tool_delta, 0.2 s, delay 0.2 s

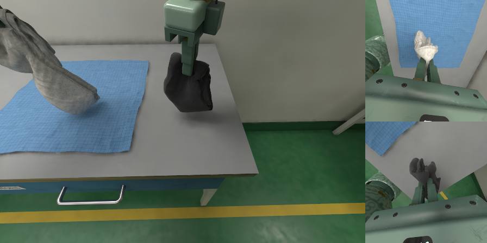R 14 176 284, -3 100 5, 39 -4 92, 8. L -319 90 298, 0 100 9, 14 -9 99, 7. Base. Head 0 52. Camera 481, 0 79 62, 100 0 0

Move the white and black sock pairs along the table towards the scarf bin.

R509504510500500478497 L496501499499501511493 B500500500
